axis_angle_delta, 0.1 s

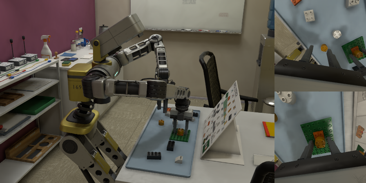R 459 -41 32, 0 0 -100, 99 -14 0, 46. L 353 109 86, 0 0 -100, 61 -79 0, 47. Base. Camera 411 -1484 742, -12 94 -33, 99 13 1

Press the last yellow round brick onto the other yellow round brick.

right position: -0.1 -0.3 1.6; rotation: 0.23 0.76 0.61 0.1
left position: 0.1 -1.0 -0.7
base: 0.0 0.0 0.0
